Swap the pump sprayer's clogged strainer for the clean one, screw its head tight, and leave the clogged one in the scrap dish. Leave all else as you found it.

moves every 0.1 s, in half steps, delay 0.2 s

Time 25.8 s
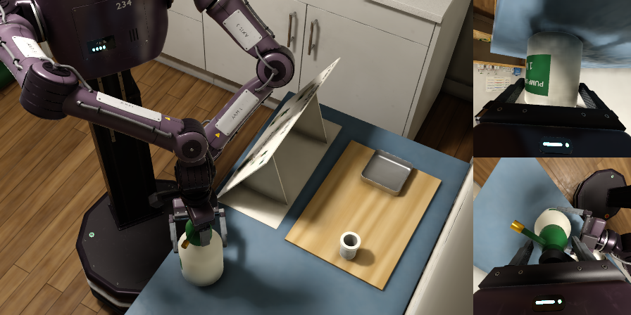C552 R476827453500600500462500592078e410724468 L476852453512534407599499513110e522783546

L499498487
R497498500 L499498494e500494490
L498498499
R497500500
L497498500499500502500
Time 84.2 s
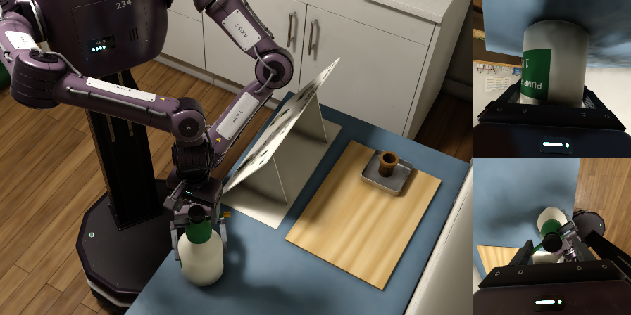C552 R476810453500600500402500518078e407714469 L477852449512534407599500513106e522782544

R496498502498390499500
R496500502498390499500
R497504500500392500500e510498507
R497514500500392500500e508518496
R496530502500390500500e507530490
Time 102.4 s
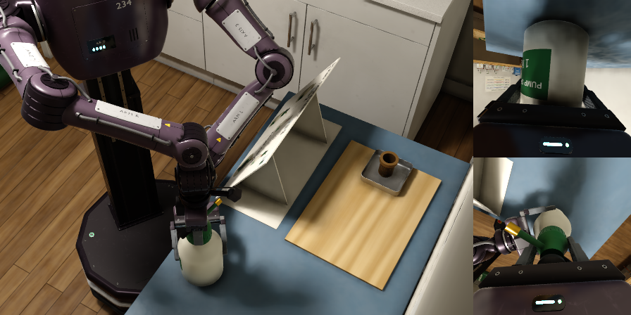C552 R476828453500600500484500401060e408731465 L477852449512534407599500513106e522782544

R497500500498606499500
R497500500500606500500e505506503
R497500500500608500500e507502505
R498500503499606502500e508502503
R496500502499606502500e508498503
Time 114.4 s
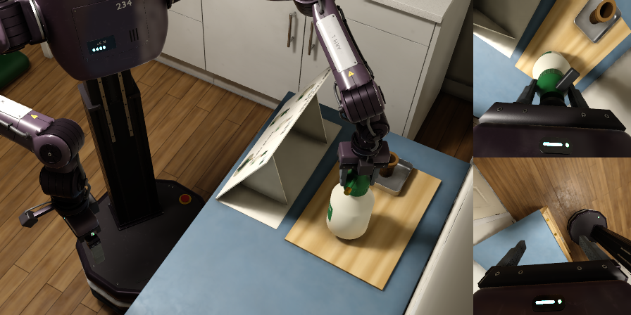C552 R419798429500600500439501579110e355707463 L576822487500600500600500502060e541728550

L540514551
L521512529
L505508511500500497500
L497502505
L495498504
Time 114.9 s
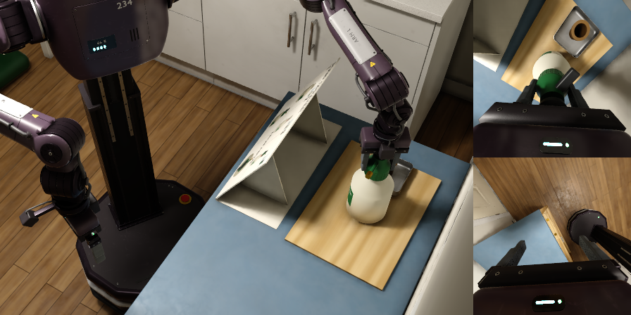C552 R419798429500600499439501579110e355707463 L587826498500600500600500501060e543730554

L496496502500500500500
hold
L496496502500500500524
hold
hold
hold
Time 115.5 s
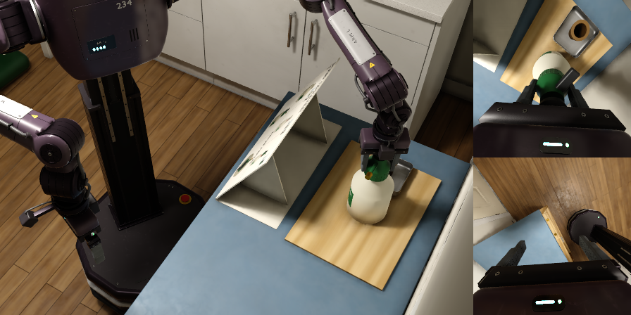C552 R419798429500600500439501579110e355707463 L587827498500600500600500501060e543731555

hold
hold
hold
hold
L496496502
L496484502
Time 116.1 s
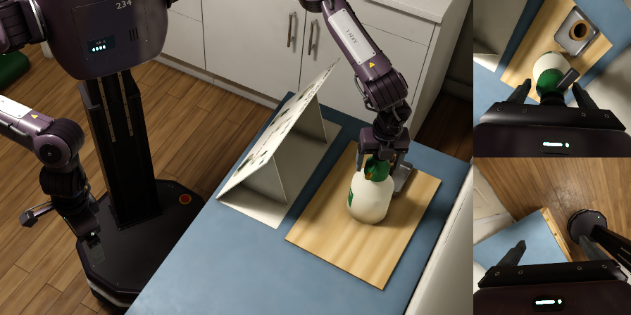C552 R419798429500600500439501579110e355707463 L586827498500600500600500501084e543731555

L496468502500500500526
L495444504
L495422504
L495420504
L488430506
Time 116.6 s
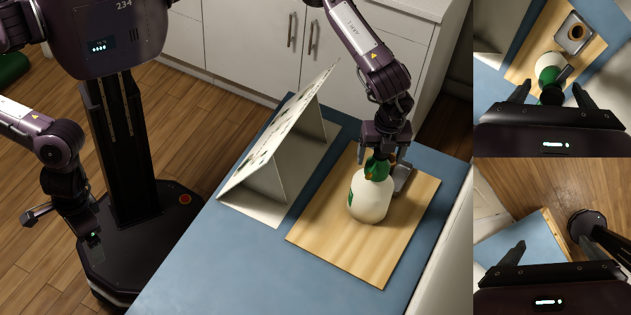C552 R419798429500600500439501579110e355707463 L586815498500600500600500501084e543726557

L472436519
L454438531
L442444540e504476557
L440450543e499470553
L451466534e496476537
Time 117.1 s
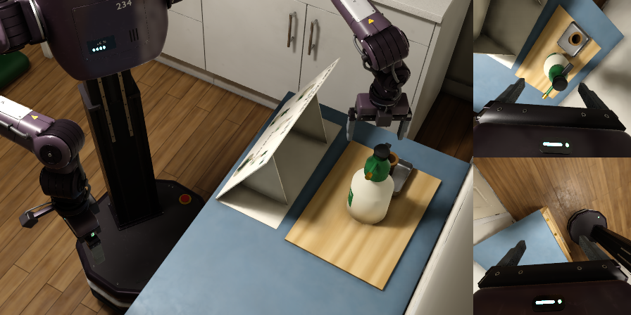C552 R419798429500600500439500579110e355707463 L578798504501600500600499501110e544718570

L468480521e496482517
L483492510e496486499
Le499494492
hold
hold
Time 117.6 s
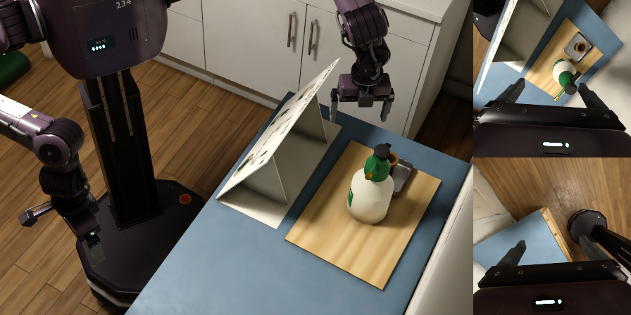C552 R419798429500600500439500579110e355707463 L571793509500600500600500501110e544714577

hold
hold
L494496501
L493494500
hold
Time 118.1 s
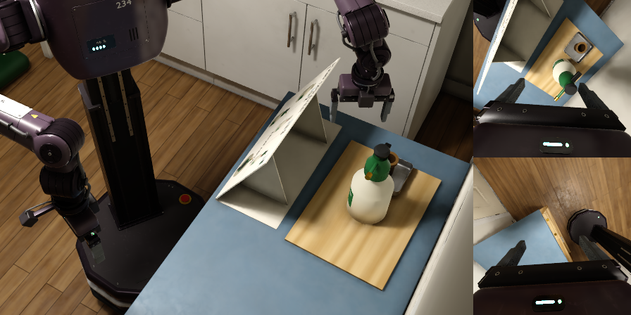C552 R419798429500600499439501579110e355707463 L571793509500600500600500501110e544714577

hold
hold
hold
hold
hold
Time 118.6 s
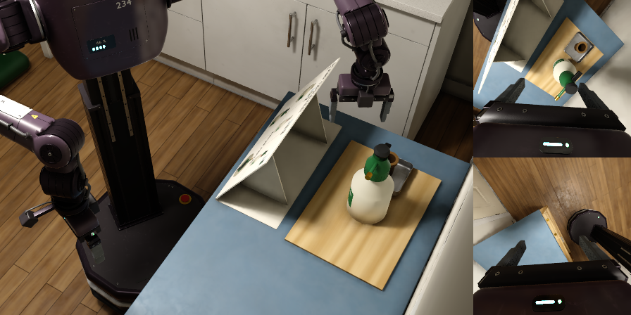C552 R419798429500600500439501579110e355707463 L570792509500600500600500501110e544714577

hold
hold
hold
hold
hold
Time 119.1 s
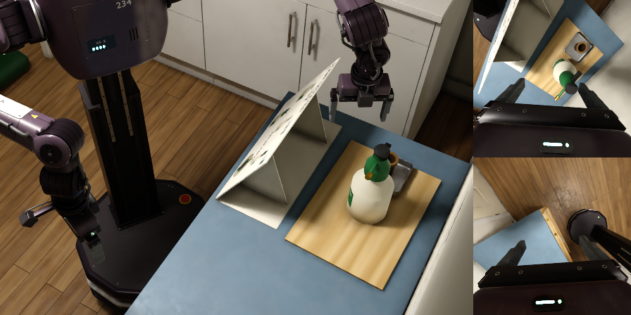C552 R419798429500600500439501579110e355707463 L570792509500600500600500501110e544714577

done
